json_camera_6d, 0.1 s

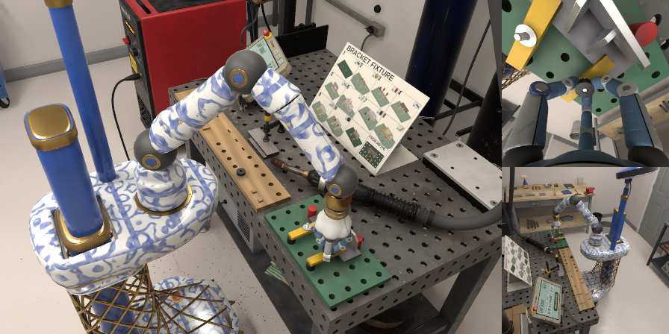R 205 219 1207, -1 74 67, 66 50 -55, 21, tips 0 -19 146, 15 10 146, -14 11 145. Base. Camera 1031, 0 -75 -66
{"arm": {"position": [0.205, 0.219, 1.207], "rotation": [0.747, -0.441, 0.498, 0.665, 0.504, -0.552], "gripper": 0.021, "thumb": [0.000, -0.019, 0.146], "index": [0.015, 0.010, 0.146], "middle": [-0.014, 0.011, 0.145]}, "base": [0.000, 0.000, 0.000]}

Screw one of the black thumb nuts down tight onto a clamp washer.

{"arm": {"position": [0.203, 0.219, 1.206], "rotation": [0.979, -0.124, 0.160, 0.202, 0.653, -0.730], "gripper": 0.006, "thumb": [0.000, 0.007, 0.130], "index": [-0.014, -0.009, 0.123], "middle": [0.012, -0.012, 0.123]}, "base": [0.000, 0.000, 0.000]}
